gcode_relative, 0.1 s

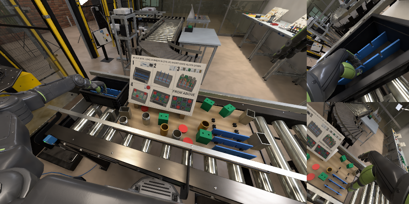R 404 -292 436, 0 0 -100, 100 0 0, 96, tips 15 -12 123, 21 106 124, 4 106 125, -13 107 122, -28 104 102. L 596 480 39, 4 -2 -100, -98 18 -5, 0, tips 15 -38 124, 23 -54 125, 6 -53 125, -10 -43 56, -22 -42 51. Base. Head 10 47. Camera 102 15 559, 67 12 -73, 17 -98 0

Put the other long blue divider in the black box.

T2 G91 G1 X0.0 Y0.0 Z0.0 A0.0 B0.0 C0.0 S0.0
T2 M100 (thumb) 0.0 4.1 1.0
T2 M100 (index) 0.1 -2.0 0.9
T2 M100 (middle) 0.1 -3.0 0.9
